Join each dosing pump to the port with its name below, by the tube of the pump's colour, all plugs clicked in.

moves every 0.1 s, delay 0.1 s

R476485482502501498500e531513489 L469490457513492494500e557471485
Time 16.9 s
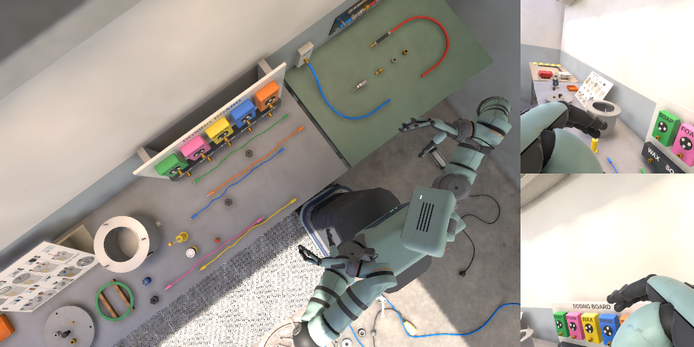C587 R614704281424544452436465569081t513490603i518589604m503590605e696738306 L544721211462556573590504544081t513510603i518411604m503410605e520726128

Lm500502500
Li498500500m500516499
Li497500500m500537488
Li496500500m501546469
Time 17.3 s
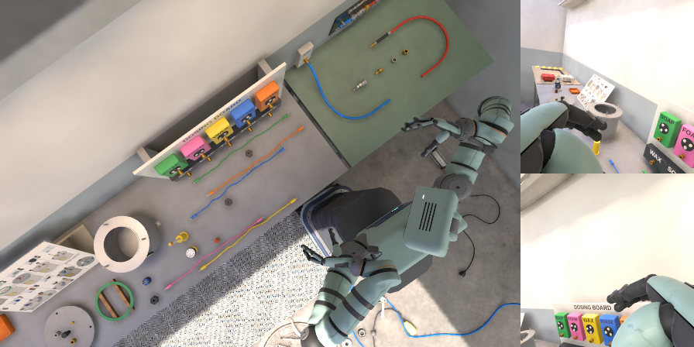C587 R614703283425540447435470570081t513490603i518589604m503590605e693739308 L545718210454554570586510549078t513510603i516411604m503430603e528724124

R473486481 Li497500500m502534464
L466490456m501515474
hold
L466491456514494493500m500502494
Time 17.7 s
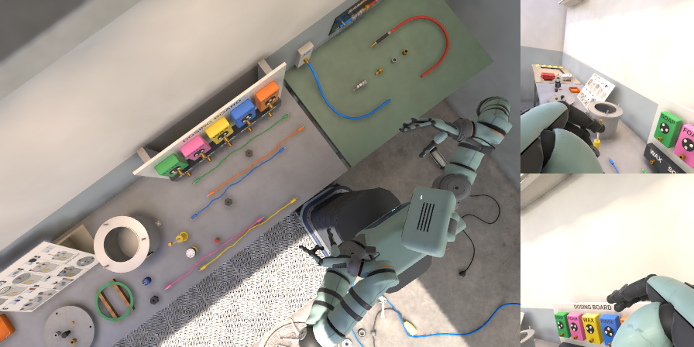C587 R613703282425541447435470570081t513490603i518589604m503590605e693739308 L544718209454554571587509549061t513511603i513411604m505463567e528724123

R474486482 Lm500500495
Rm500498500
Ri498500500m500484499 L467492455
Ri496500500m500463488
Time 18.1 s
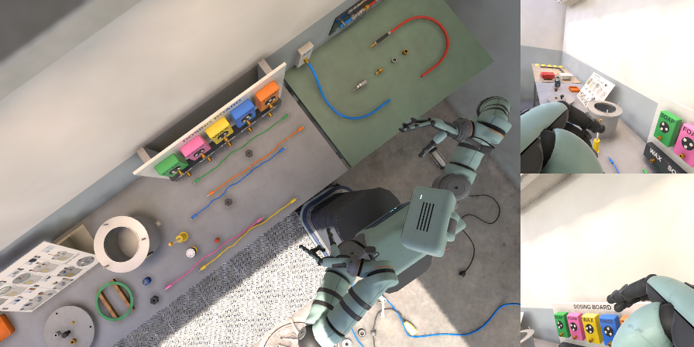C587 R613703282425541447435470570081t513490603i517589604m503579605e693739308 L544718209455554571587509549061t513511603i513412604m505463562e528724123

Ri496500500m501454468
Ri497500500m502466463
hold
hold
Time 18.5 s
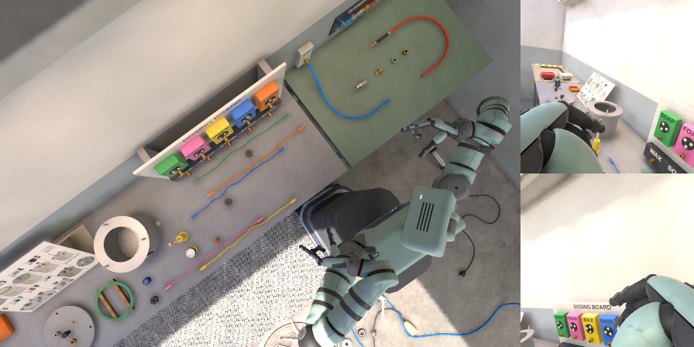C587 R613703282425541448435470570061t513490603i513589604m505537569e693739308 L544718209455554571587509549061t513511603i513412604m505463562e528724123

Rm500499494
hold
Rm500500497 B501496501
B503484505
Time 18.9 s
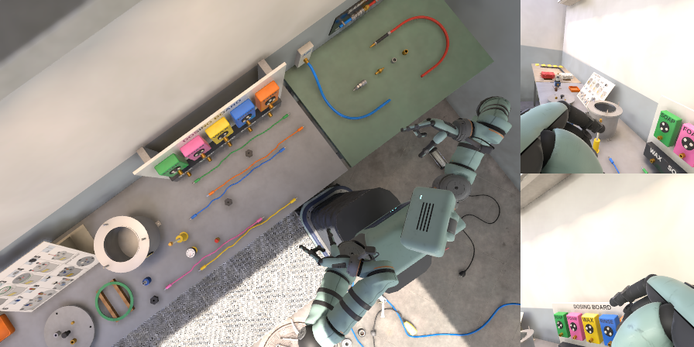C587 R613703282425541448435470570061t513489603i513589604m505537563e693739308 L544718209455554571587509549061t513511603i513412604m505463562e528724124

B507469510
B510455515
R475491494 L467494468 B511447517
R474493493 L465495468 B511447517
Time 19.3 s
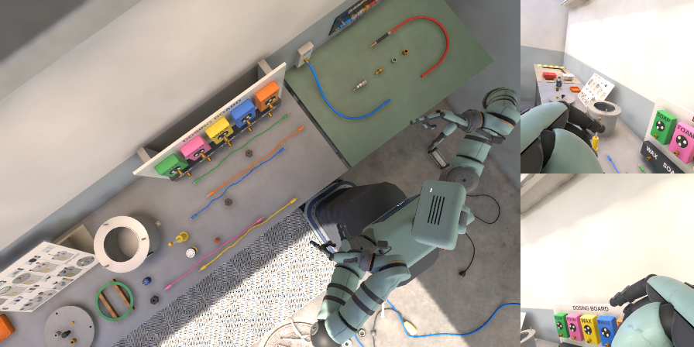C587 R622702293427540445433470567061t513489603i513589604m505537562e700739323 L557717218452553570585510551061t513511603i513412604m505463562e542724132

R472492487503502496500 L463495462 B510453515
L459495454515492492500 B508463511
R465486475505503496500 L456494448 B505478507
R464483476 L454493445516493492500 B502494503
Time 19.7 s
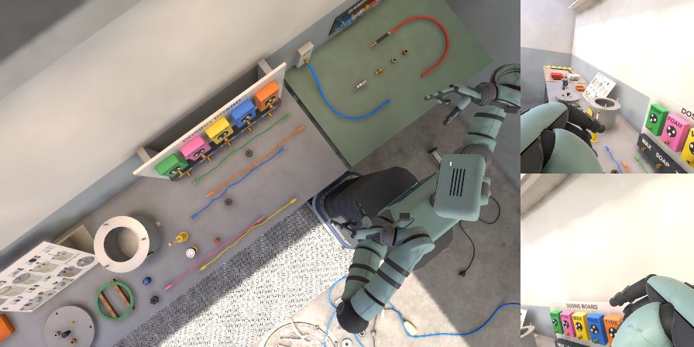C587 R632704307430540442430470565061t513489603i513589604m505537562e706739337 L569718230449554566582510556061t513511603i513412604m505463562e556724142

R463481476505504498500 L453493444516493491500 B501506500
R465480478 L454493444517492491500 B501515500
R468481483 L456492446e546479490 B503524500
Le547478490 B504532500
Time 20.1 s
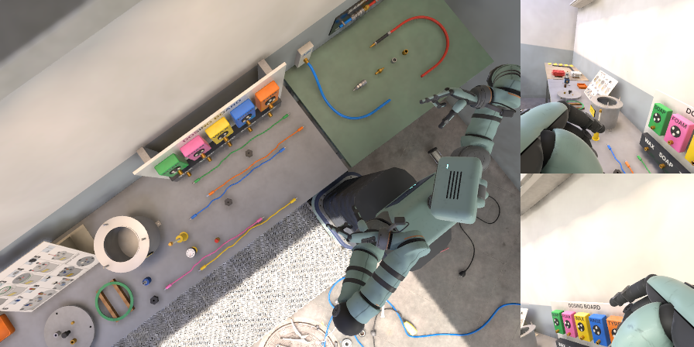C587 R625702302430541442430470564061t513489603i513589604m505537562e700739334 L562718225450555567583508555061t513511603i513412604m505463562e550725138

R470485485 L459495450516491492500 B505538500
L458497450 B506545500
L459496450 B507552500
B508557500
